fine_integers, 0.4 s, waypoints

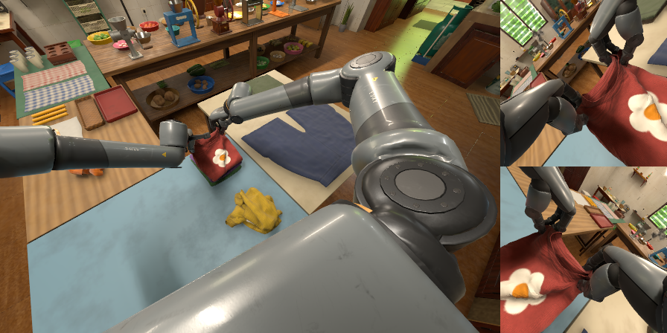R 654 -165 151, 0 0 -100, 79 61 0, 0, tips 18 44 120, 25 61 125, 6 59 124, -13 53 120. L 617 -24 145, -1 0 -100, -99 12 1, 0, tips 14 -45 120, 24 -58 124, 6 -59 125, -13 -54 121. Base. Camera 113 -32 688, 49 -25 -83, -46 -89 0
65390,-16463,15118,-13895,-28134,40,0,1804,4448,12032,2474,6088,12512,560,5895,12435,-1311,5298,12044,61702,-2431,14536,20745,-23514,-93,0,1433,-4457,12050,2449,-5795,12416,560,-5909,12464,-1315,-5358,12130,0,0,0

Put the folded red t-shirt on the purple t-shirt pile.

66711,-16330,13856,-13868,-28065,471,0,2054,6719,10837,2281,3958,11619,560,4983,12033,-1320,5292,12046,62970,-2236,13354,20643,-23392,-428,0,2072,-6825,10829,2260,-4017,11632,560,-4929,12032,-1315,-5258,12130,1,0,1
